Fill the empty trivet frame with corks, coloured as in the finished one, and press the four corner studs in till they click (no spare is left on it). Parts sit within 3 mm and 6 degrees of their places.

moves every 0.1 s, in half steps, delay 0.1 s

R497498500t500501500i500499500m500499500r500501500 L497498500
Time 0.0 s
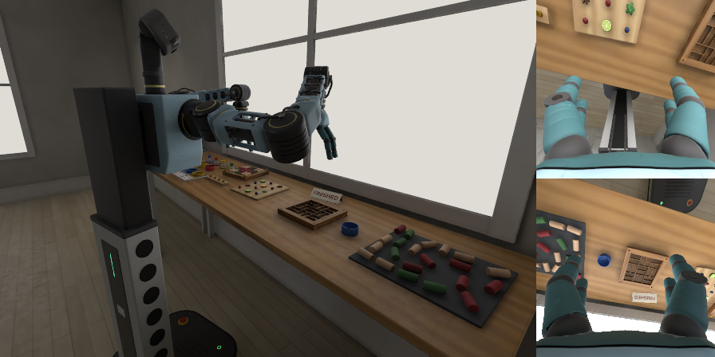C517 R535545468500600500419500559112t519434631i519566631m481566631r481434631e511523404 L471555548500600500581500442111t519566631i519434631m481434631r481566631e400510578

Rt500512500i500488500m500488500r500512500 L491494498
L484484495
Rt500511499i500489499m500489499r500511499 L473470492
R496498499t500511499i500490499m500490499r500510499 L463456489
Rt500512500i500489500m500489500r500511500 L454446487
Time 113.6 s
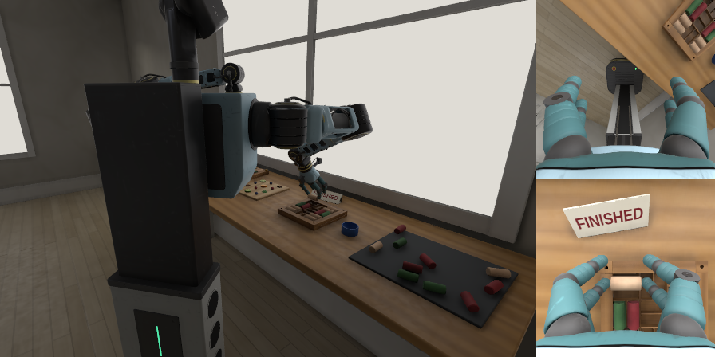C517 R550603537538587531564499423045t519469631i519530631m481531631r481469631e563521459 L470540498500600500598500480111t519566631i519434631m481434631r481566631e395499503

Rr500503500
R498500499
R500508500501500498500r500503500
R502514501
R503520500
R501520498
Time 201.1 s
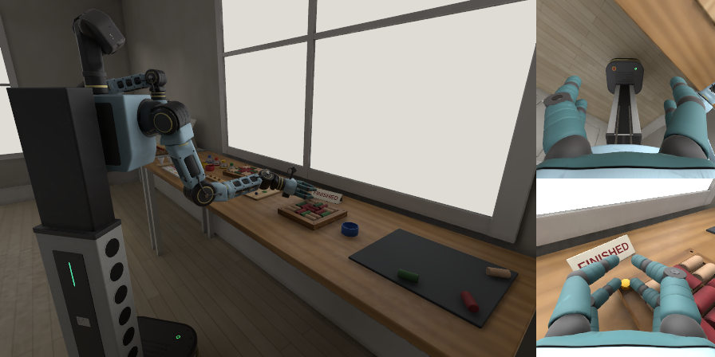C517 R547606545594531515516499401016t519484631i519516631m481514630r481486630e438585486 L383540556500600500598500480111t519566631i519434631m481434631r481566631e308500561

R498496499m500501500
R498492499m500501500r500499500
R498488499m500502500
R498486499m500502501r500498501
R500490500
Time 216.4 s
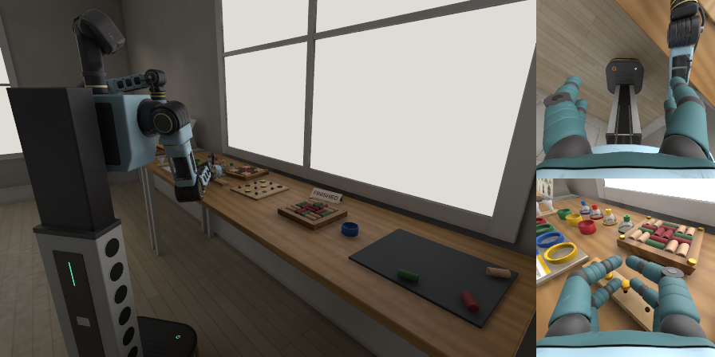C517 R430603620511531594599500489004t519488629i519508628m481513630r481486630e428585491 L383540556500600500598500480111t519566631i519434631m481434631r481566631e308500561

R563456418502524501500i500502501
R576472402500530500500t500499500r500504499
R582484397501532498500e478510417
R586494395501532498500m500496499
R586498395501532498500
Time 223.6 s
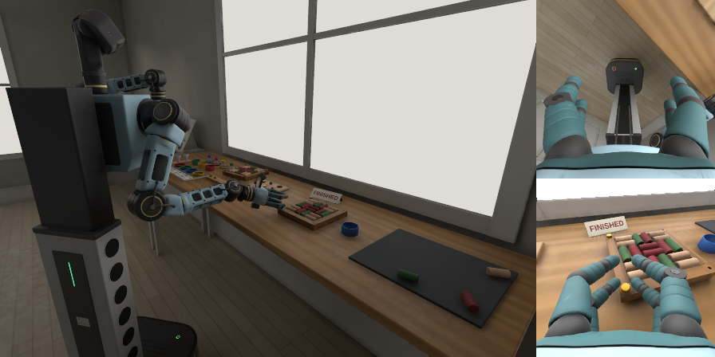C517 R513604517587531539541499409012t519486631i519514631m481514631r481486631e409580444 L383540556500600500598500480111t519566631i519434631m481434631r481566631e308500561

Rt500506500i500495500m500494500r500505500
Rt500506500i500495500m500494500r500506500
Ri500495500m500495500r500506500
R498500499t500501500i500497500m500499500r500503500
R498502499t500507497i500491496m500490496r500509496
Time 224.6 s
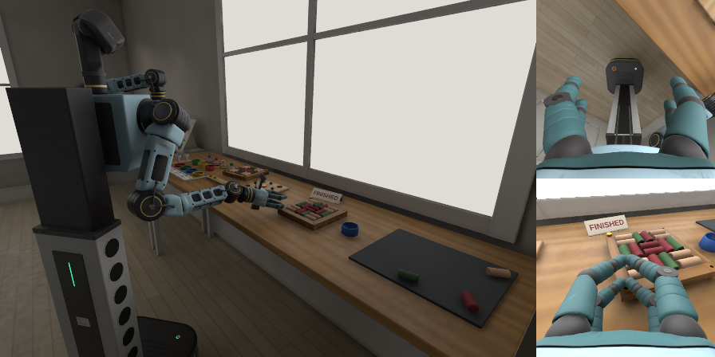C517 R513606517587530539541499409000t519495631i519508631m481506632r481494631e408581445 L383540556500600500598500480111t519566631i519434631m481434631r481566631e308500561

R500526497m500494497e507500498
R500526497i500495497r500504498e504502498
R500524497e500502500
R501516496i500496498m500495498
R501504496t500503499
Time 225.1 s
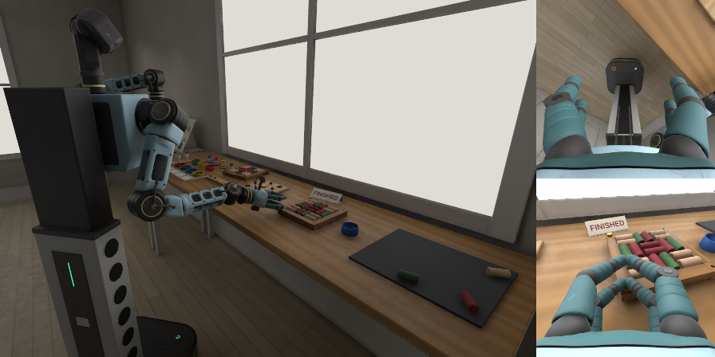C517 R513606517587529539541499409000t519495631i519507631m481506631r481494631e410581444 L382540556500600500598500480111t519566631i519434631m481434631r481566631e308500561

R501492496
R500484497r500504498
R500482497r500504498
Ri500496498r500504498
Rt500502499
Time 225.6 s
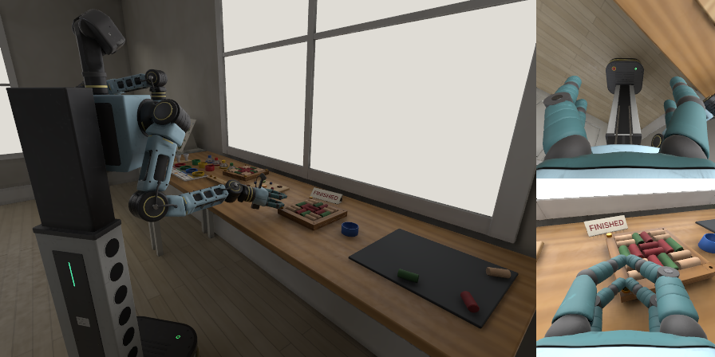C517 R513604517587531539541499409000t519495631i519508631m481506631r481493631e411580442 L383540556500600500598500480111t519566631i519434631m481434631r481566631e308500561

Rm500496498r500504498
hold
R498498499
R498484499t500499499i500500499m500500499r500500499
R496468502t500491500i500507500m500509500r500492500
R484458518502494501500t500485500i500512500m500515500r500487500
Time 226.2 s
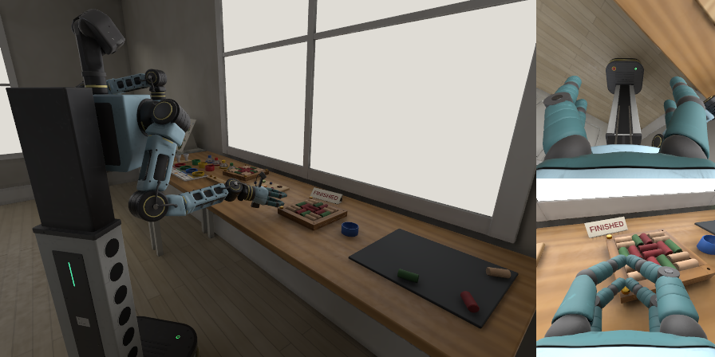C517 R513603517587531539541499409000t519494631i519508631m481506631r481493631e411580441 L383540556500600500598500480111t519566631i519434631m481434631r481566631e308500561

R465456539502488501500i500512501r500488501e515496487
R443464565500482500500m500508500e511498496
R427474585500476500500t500498500i500503500e507504508
R418484596501474498500r500499500e505508516
R415492601501470498500e506512522
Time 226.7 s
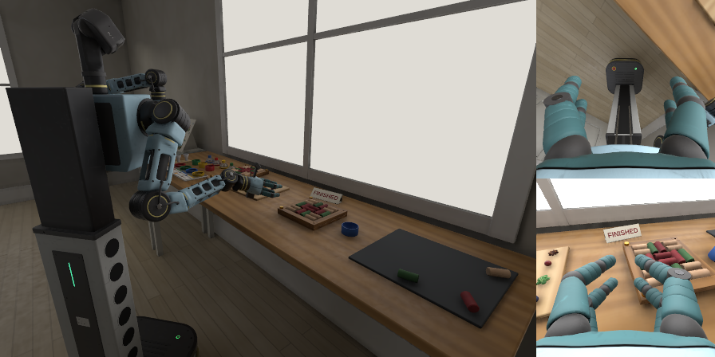C517 R505595527583531546549500413024t519480631i519520631m481520631r481480631e413579440 L383540556500600500598500480111t519566631i519434631m481434631r481566631e308500561

R414496603500470500500m500499500e508514526
R414498603500470500500t500501500e511516531
R412498604500470500500i500499500r500501500e513516535
R414500603500470500500e516516538
R412500604502470501500e520518543
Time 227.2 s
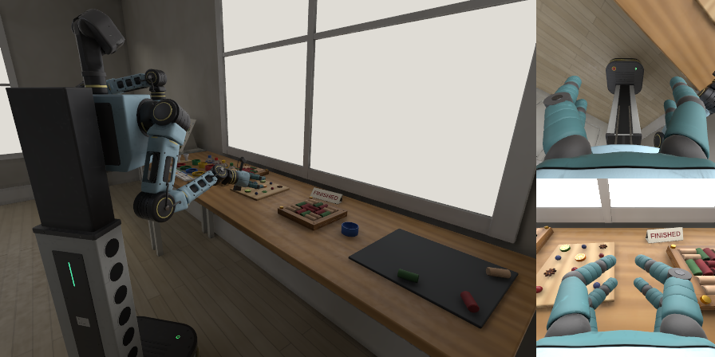C517 R487595550572531562566499425023t519481631i519520631m481520631r481480631e414582446 L383540556500600500598500480111t519566631i519434631m481434631r481566631e308500561

R414500603502470501500
R412498604502470501500
R412498604500468500500
R412500604500468500500e527514561
R414500603500470500500e528512565
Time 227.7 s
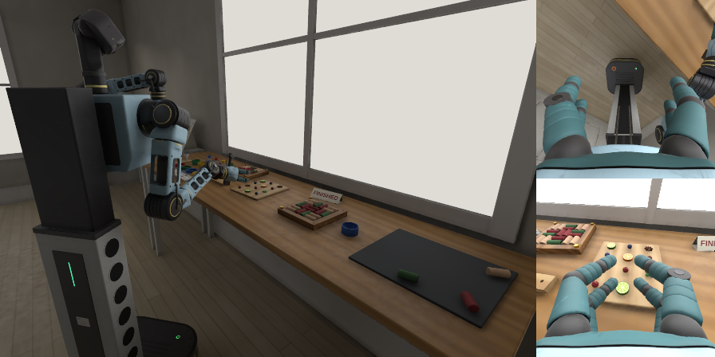C517 R468594573557531576580500440022t519481631i519519631m481519631r481481631e417586457 L383540556500600500598500480111t519566631i519434631m481434631r481566631e308500561

R414500603500470500500
R415498604500470500500
R415500604500470500500
R415498604502470501500
R414500603502470501500e524492584
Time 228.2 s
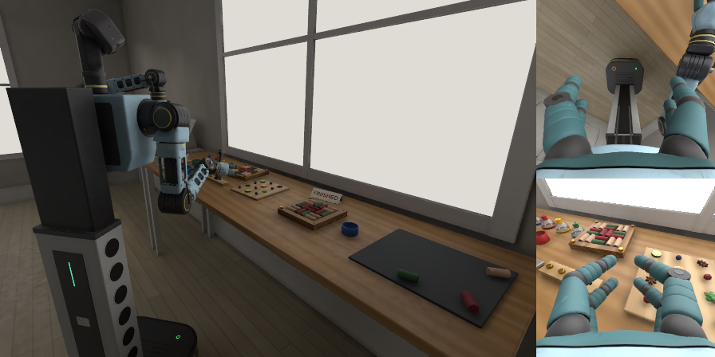C517 R450595596540531587591499459022t519481631i519519631m481519631r481481631e421588472 L383540556500600500598500480111t519566631i519434631m481434631r481566631e308500561

R414500603499468502500e526486588
R414506603499468502500e522480593
R418514601500470500500e514476594
R427530588500474500500
R441542571500478500500
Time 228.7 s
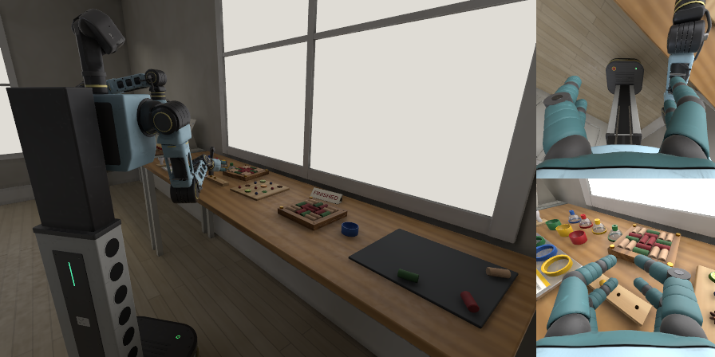C517 R431596619520531593598500479022t519481631i519519631m481519631r481481631e424585491 L383540556500600500598500480111t519566631i519434631m481434631r481566631e308500561

R459546547
R476544525499490502500
R488530509
hold
R500504500502500501500
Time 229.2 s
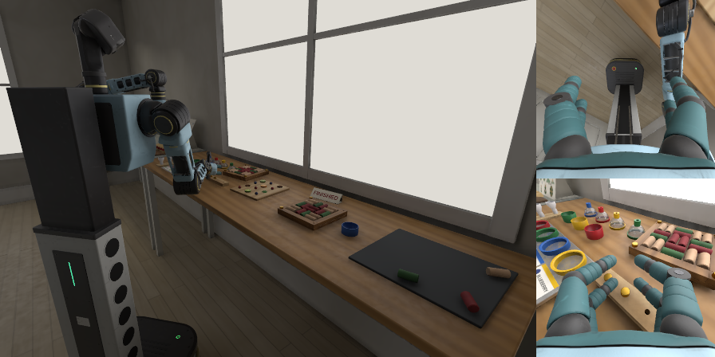C517 R422605629510531594599500490022t519481631i519519631m481519631r481481631e423581501 L383540556500600500598500480111t519566631i519434631m481434631r481566631e308500561

hold
hold
hold
R499506494
R499514492
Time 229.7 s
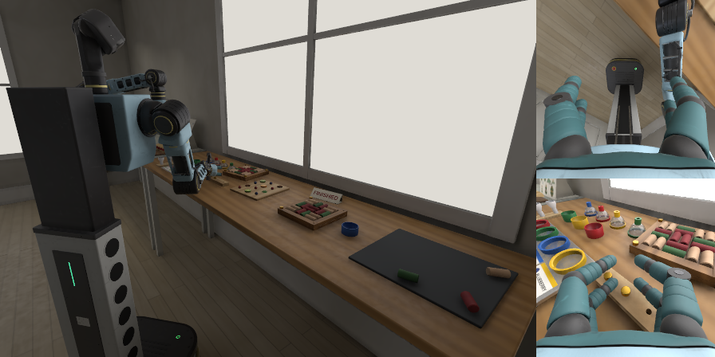C517 R422606629510531595599500490022t519481631i519519631m481519631r481481631e422581501 L383540556500600500598500480111t519566631i519434631m481434631r481566631e308500561

R499518492t500503499i500495498m500495498r500506498
R498518496t500502500i500498500m500497500r500502500
R500516497498500499500t500502500i500496499m500496499r500504499
R500512497i500500501m500500501r500499501
R500506497t500502499i500497499m500497499r500504499
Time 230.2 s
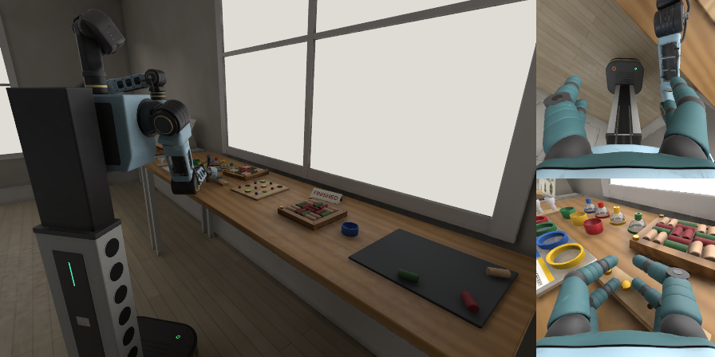C517 R422609629510531595599500490017t519483631i519516630m481516630r481484630e421581501 L383540556500600500598500480111t519566631i519434631m481434631r481566631e308500561

R500504497500500500500t500505498i500492497m500492497r500509497
Rt500500501i500501501m500501501r500499501
Rr500497501
Rm500504502
Rt500501500i500499500m500499500r500501500
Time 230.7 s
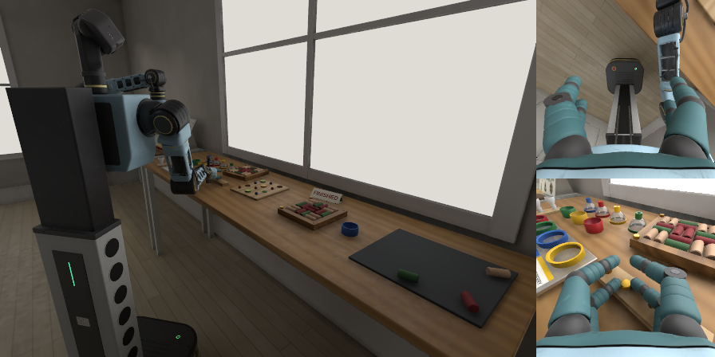C517 R422609629510531595599500490014t519484631i519514630m481515630r481485630e420581501 L383540556500600500598500480111t519566631i519434631m481434631r481566631e308500561

Rt500505498i500493498m500494498r500506498
Rt500508497i500488496m500489496r500511496
Rt500507497i500489495m500488495r500512495
Rt500505499i500492497m500489496r500513496
Rm500489496
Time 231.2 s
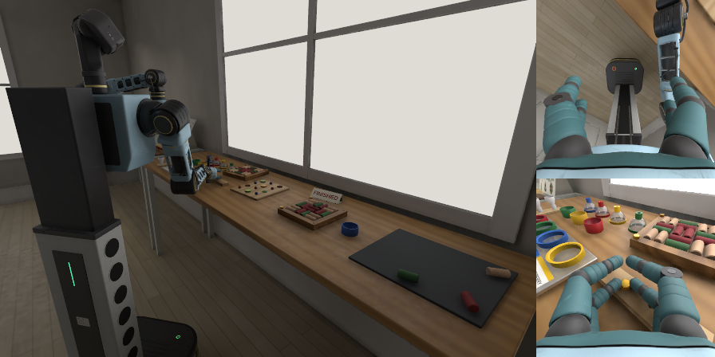C517 R422610629510531595599500490000t519491629i519506628m481513630r481486630e420581501 L383540556500600500598500480111t519566631i519434631m481434631r481566631e308500561

Rt500502499
Rt500496501i500505502m500497499r500504499
Rt500495502i500508503m500500501r500500501
Ri500508503
Rm500499501
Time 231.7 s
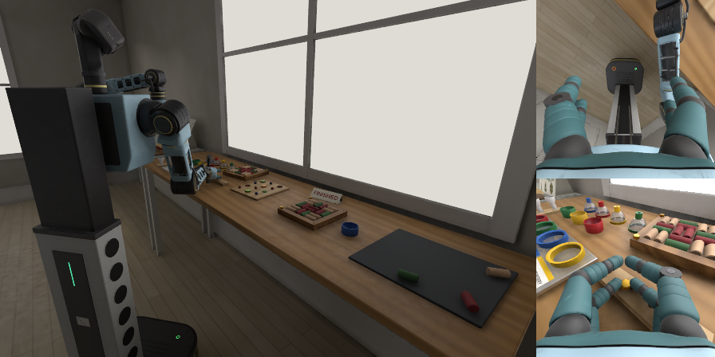C517 R422609629510531595599500490003t519489630i519508629m481514631r481487631e421581501 L383540556500600500598500480111t519566631i519434631m481434631r481566631e308500561

Ri500502501
R501498498r500501500
R501490498m500498500
R500476497500500500500
R498462499
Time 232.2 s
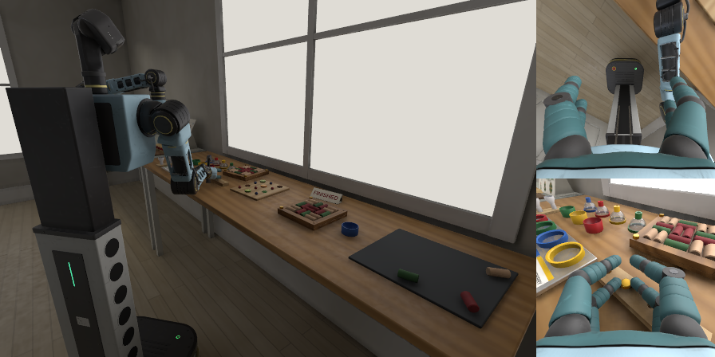C517 R422609628510531594599500490010t519487631i519513631m481514632r481486632e421581500 L383540556500600500598500480111t519566631i519434631m481434631r481566631e308500561

R506448489502502501500m500497499r500502499
R515438477500506500500r500503499e522508481
R535440454500512500500e522516461
R554450430500518500500e515520441
R571466411501522498500e506524424
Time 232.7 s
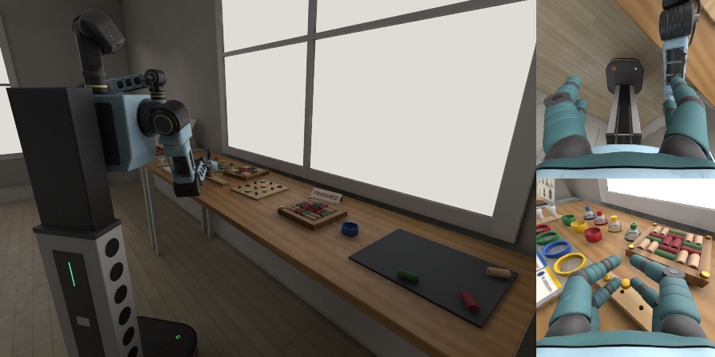C517 R425599625513531594599500487010t519487631i519513631m481514632r481486632e424583497 L383540556500600500598500480111t519566631i519434631m481434631r481566631e308500561

R581478401501526498500m500497498e499522416
R584488398501528498500r500504498e493518414
R585496396501528498500m500497498
R585500396500528500500
R585500396500528500500m500496499
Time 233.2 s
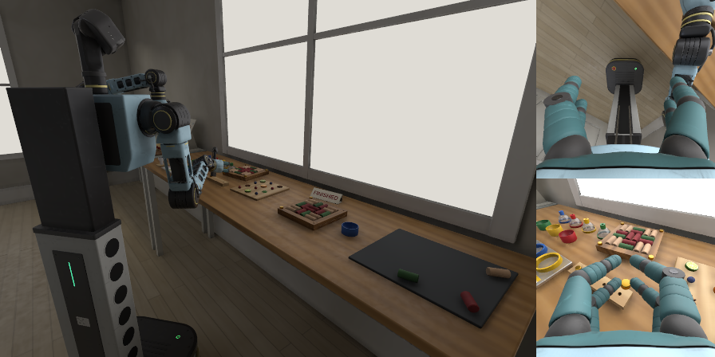C517 R441594605529531591595500470010t519487631i519513631m481514631r481486631e425587479 L383540556500600500598500480111t519566631i519434631m481434631r481566631e308500561

R585500396501530498500r500504499e483498424
R585500396501530498500
R588500396501530498500
R588500396500528500500m500495499
R585500396500528500500
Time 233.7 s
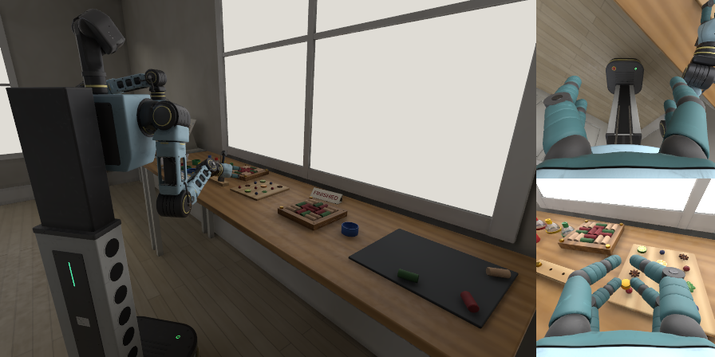C517 R461594580548531582586500449010t519487631i519513631m481514631r481486631e422587459 L383540556500600500598500480111t519566631i519434631m481434631r481566631e308500561

R585500396500528500500e482484441
R585500396501530498500e481484445
R585500396500530497500
R585500396500530497500m500495498r500505498
R585500396498528499500
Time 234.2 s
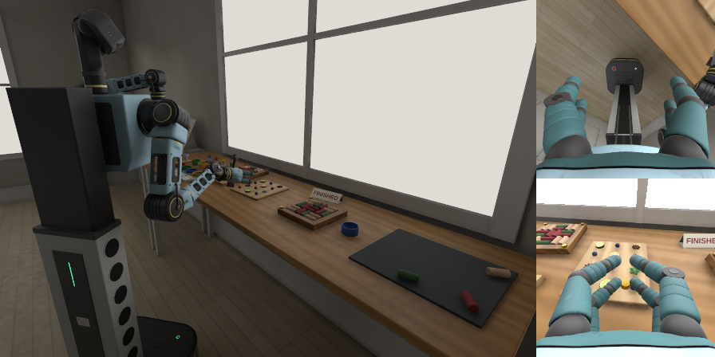C517 R480594558563531571575500433010t519487631i519513631m481513631r481486631e418583446 L383540556500600500598500480111t519566631i519434631m481434631r481566631e308500561

R586500395500528500500e486482462
R586500395500530500500e490482464
R586500395501530498500r500506498e490484470
R583500395501530498500e492484474
R583500395500528500500m500495498e494488478
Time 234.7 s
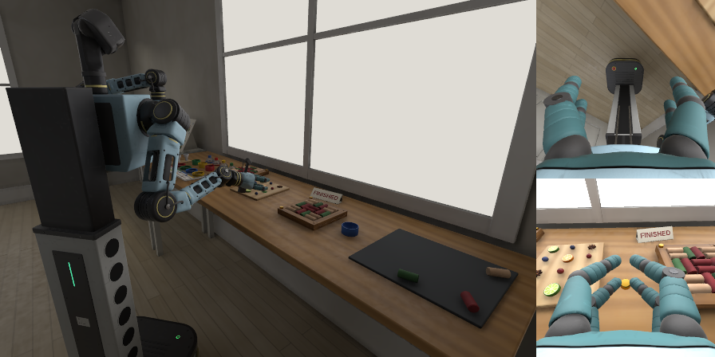C517 R496594538575531558561500421010t519487631i519513631m481513631r481486631e417579439 L383540556500600500598500480111t519566631i519434631m481434631r481566631e308500561

R583498395498528499500e499488482
R586500395498530499500e504492485
R586500395498530499500e510492487
R586500395500530500500e513494490
R584500393500528500500r500507498e515496491
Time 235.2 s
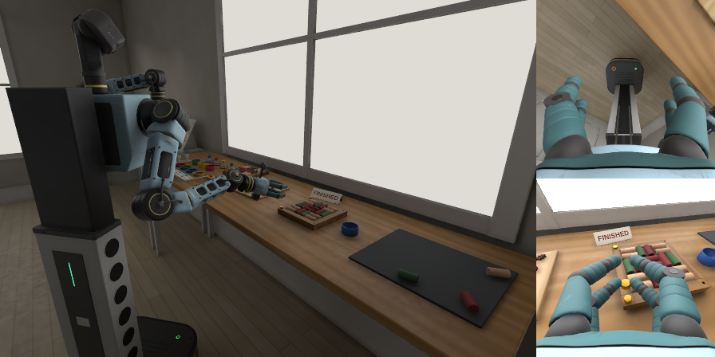C517 R517594513586531540543500410010t519487631i519513631m481513631r481486631e419576433 L383540556500600500598500480111t519566631i519434631m481434631r481566631e308500561

R583500395501528498500e518498493
R584504393498530499500m500494498e522500497
R580508400498528499500e523502503
R571514411500526500500e522504507
R555520429500520500500
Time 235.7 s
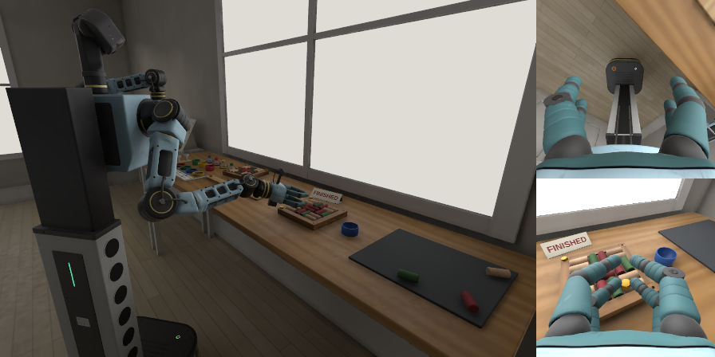C517 R533595493592531525526500403010t519487631i519513631m481514631r481487631e423576432 L383540556500600500598500480111t519566631i519434631m481434631r481566631e308500561

R536528450500514500500
R522524469
R508516486
hold
R498500496500502500500
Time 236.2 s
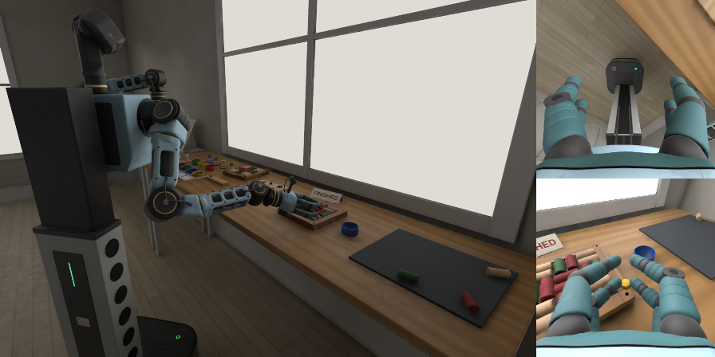C517 R541600483594531516517500401010t519487631i519513631m481514631r481487631e425577434 L383540556500600500598500480111t519566631i519434631m481434631r481566631e308500561

Rm500493497
hold
R498498499
Rm500493498
hold
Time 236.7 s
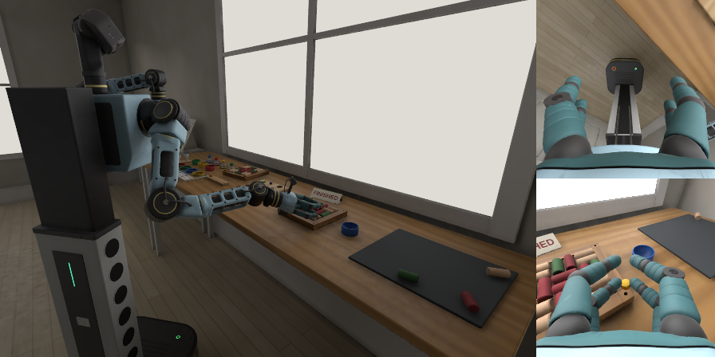C517 R541600483594531515516500401010t519487631i519513631m481513631r481487631e425577434 L383540556500600500598500480111t519566631i519434631m481434631r481566631e308500561

R498500499
R497506498501500498500
R496510499
R496512499
R497512498
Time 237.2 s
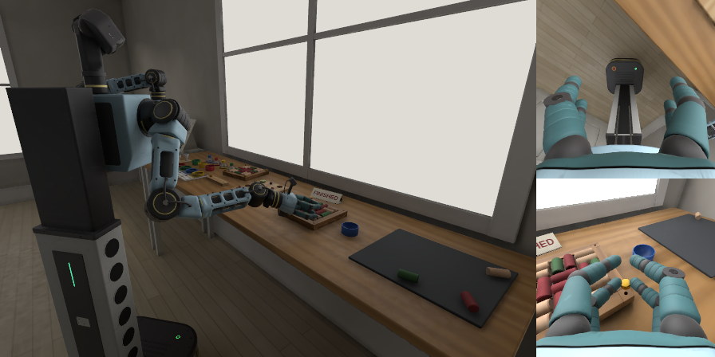C517 R541601483594531515516500401010t519487631i519513631m481513631r481487631e424578435 L383540556500600500598500480111t519566631i519434631m481434631r481566631e308500561

R498512499
R498512499r500507497
R498512499
R497510498
R497510498
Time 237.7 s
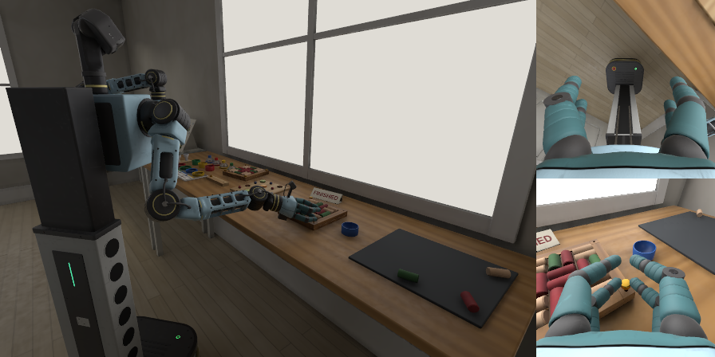C517 R541604483594531515516500401010t519487631i519513631m481513631r481487631e423579437 L383540556500600500598500480111t519566631i519434631m481434631r481566631e308500561

R498508499m500492497
R498506499
hold
hold
hold
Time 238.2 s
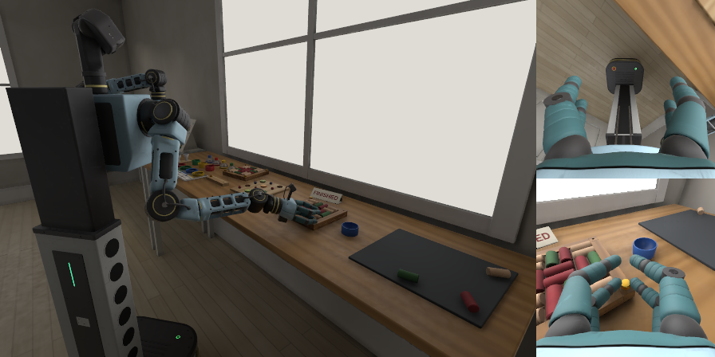C517 R541606483594531515516500401010t519487631i519513631m481513631r481487631e422579438 L383540556500600500598500480111t519566631i519434631m481434631r481566631e308500561

Rr500508497
hold
Rt500496500i500505500m500497497r500503498
Rm500498497r500502498
Rm500499498r500501498
hold
Rm500500499r500500499
